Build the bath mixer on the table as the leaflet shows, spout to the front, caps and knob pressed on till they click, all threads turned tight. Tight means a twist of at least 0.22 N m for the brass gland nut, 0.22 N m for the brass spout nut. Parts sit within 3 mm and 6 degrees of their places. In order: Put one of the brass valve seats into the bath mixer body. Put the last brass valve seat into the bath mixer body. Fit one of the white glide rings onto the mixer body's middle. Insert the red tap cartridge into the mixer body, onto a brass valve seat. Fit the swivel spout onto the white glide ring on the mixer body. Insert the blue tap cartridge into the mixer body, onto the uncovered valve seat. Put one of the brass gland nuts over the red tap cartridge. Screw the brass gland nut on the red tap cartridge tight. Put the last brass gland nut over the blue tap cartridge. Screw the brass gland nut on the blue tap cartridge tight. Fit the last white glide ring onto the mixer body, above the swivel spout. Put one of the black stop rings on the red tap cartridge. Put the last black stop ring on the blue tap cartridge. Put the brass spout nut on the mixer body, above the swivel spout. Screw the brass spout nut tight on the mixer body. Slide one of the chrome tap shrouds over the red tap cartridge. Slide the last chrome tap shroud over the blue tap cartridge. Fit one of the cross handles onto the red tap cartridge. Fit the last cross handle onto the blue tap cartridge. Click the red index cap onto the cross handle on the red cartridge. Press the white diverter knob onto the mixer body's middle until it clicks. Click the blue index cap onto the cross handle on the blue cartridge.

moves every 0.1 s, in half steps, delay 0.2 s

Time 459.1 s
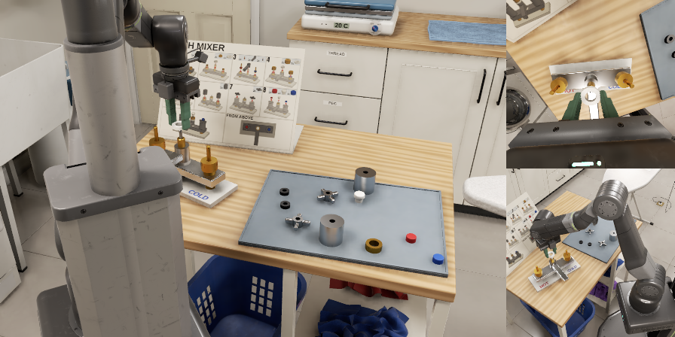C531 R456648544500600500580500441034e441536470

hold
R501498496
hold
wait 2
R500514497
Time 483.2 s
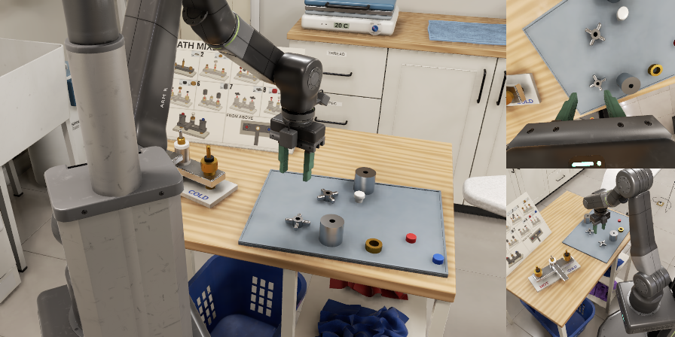C531 R528657497500600500580501441050e474535457

R583528444
R583530447
R581534447
R576540449
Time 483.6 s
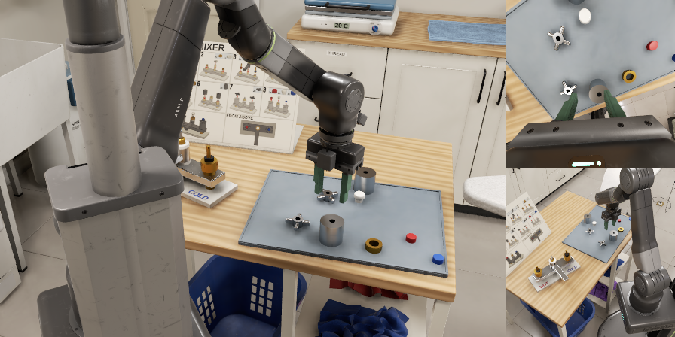C531 R546663485500600500581500441050e487540456

R570542454
R549542466
R524538484
R507526495
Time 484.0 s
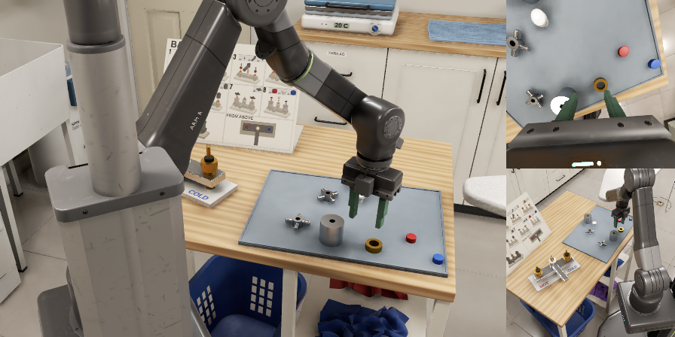C531 R564672474500600500580500441050e501548454

hold
hold
hold
hold
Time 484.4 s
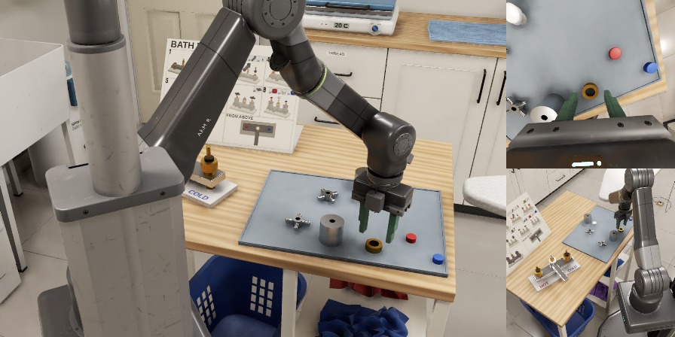C531 R567678471500600500580500441050e506551455

hold
R497500500
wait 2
R499498502
hold
R497502500
R497516497
R497530497
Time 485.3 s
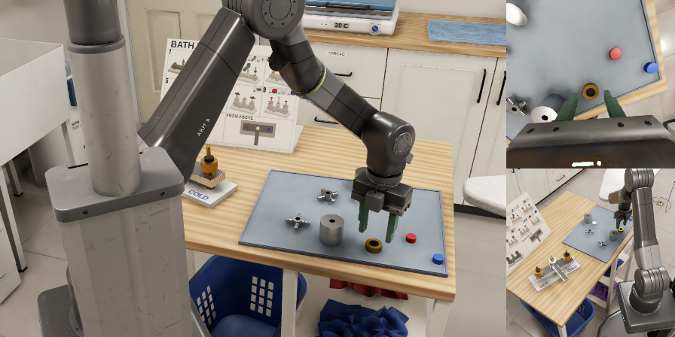C531 R567678472500600500580500441050e505551455

R498534499
R497528500
R497516500
hold
